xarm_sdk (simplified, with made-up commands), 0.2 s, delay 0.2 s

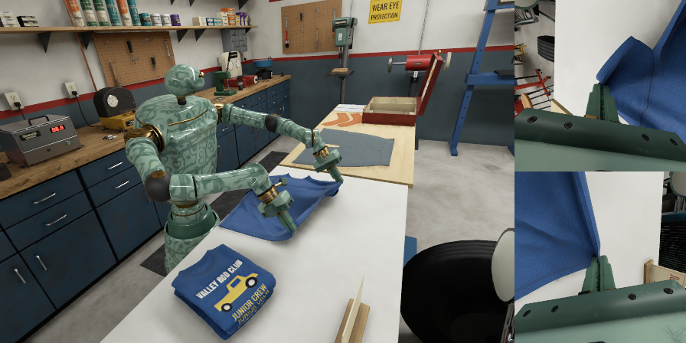R 708 -201 70, 57 0 -82, 82 0 57, 3. L 782 147 81, 58 -1 -81, -81 0 -58, 3. Base. Camera 974 -832 631, -46 77 -45, 88 48 -8
right.set_servo_cartesian([707.8, -200.9, 69.6, 144.9, 0.0, 90.2])
right.set_gripper_position(22)
left.set_servo_cartesian([782.1, 147.1, 81.3, -144.5, -0.8, -90.3])
left.set_gripper_position(21)
base.move(0.0, 0.0, 0.0)

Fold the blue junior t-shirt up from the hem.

right.set_servo_cartesian([706.6, -203.9, 70.5, 144.8, -0.2, 90.2])
right.set_gripper_position(1)
left.set_servo_cartesian([779.9, 143.8, 83.6, -144.5, -0.7, -90.3])
left.set_gripper_position(1)
base.move(30.9, -1.6, -0.1)
